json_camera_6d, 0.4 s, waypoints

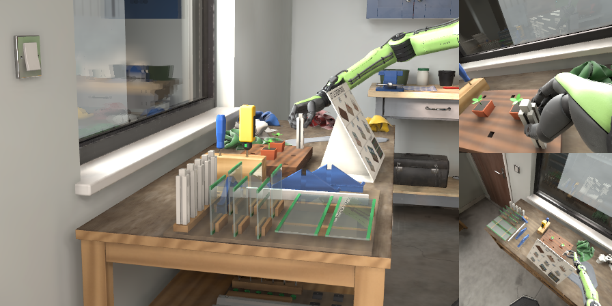R 252 -100 2243, -23 80 -55, -95 -6 30, 20, tips 17 28 124, 25 63 126, 6 64 125, -10 43 55. Base. Camera 451, 0 -98 -19
{"arm": {"position": [0.252, -0.100, 2.243], "rotation": [-0.208, -0.596, -0.776, -0.951, -0.062, 0.303], "gripper": 0.020, "thumb": [0.017, 0.028, 0.124], "index": [0.025, 0.063, 0.126], "middle": [0.006, 0.064, 0.125], "ring": [-0.010, 0.043, 0.055]}, "base": [0.000, 0.000, 0.000]}

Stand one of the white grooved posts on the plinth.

{"arm": {"position": [0.252, -0.100, 2.243], "rotation": [-0.209, -0.595, -0.776, -0.951, -0.061, 0.303], "gripper": 0.027, "thumb": [0.016, 0.024, 0.125], "index": [0.025, 0.067, 0.126], "middle": [0.006, 0.068, 0.126], "ring": [-0.010, 0.042, 0.056]}, "base": [0.000, 0.000, 0.000]}
